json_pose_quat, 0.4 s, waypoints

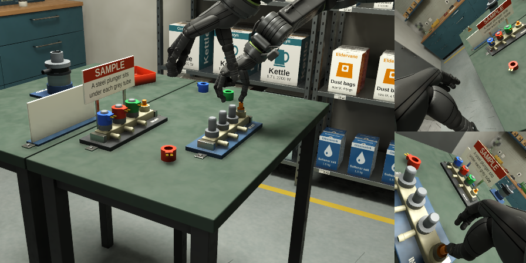R 563 -89 85, 0 0 -100, 96 27 0, 32, tips 12 17 104, 20 61 105, 5 62 105, -8 34 55, -18 32 49. L 506 333 260, 0 0 -100, -100 0 0, 81, tips 13 10 103, 18 -89 104, 3 -90 105, -11 -90 102, -24 -88 86. Base. Camera 290 1024 447, 29 -88 -37, -95 -32 2
{"right": {"position": [0.563, -0.089, 0.085], "rotation": [0.002, 0.603, 0.798, 0.000], "gripper": 0.032, "thumb": [0.012, 0.017, 0.104], "index": [0.020, 0.061, 0.105], "middle": [0.005, 0.062, 0.105], "ring": [-0.008, 0.034, 0.055], "little": [-0.018, 0.032, 0.049]}, "left": {"position": [0.506, 0.333, 0.260], "rotation": [0.000, 0.707, -0.707, -0.001], "gripper": 0.081, "thumb": [0.013, 0.010, 0.103], "index": [0.018, -0.089, 0.104], "middle": [0.003, -0.090, 0.105], "ring": [-0.011, -0.090, 0.102], "little": [-0.024, -0.088, 0.086]}, "base": [0.000, 0.000, 0.000]}

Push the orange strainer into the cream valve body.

{"right": {"position": [0.563, -0.089, 0.071], "rotation": [0.002, 0.610, 0.792, -0.001], "little": [-0.017, 0.032, 0.050]}, "left": {"position": [0.505, 0.333, 0.260]}}
